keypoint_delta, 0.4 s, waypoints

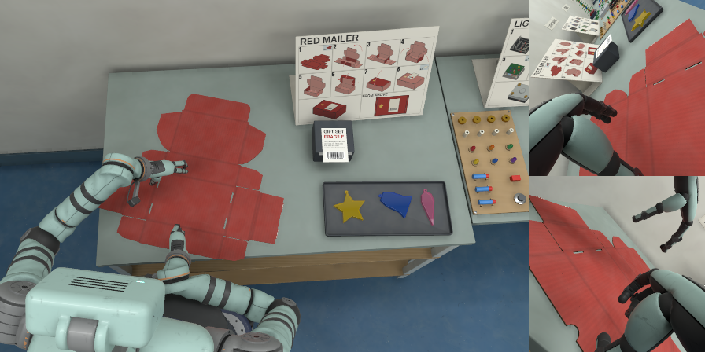R -233 1338 309, -1 98 17, -5 -17 98, 27, tips 13 11 94, 13 66 93, 6 37 62. L -263 1258 483, -2 99 13, -91 3 -41, 81, tips 13 10 103, 18 -89 104, 3 -90 105. Base. Camera 1395, 1 93 36, 100 -1 0

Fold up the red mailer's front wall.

R500500501501500495499499504t500499497i500502499m499500500 L519560501507494571523499462 B500500500
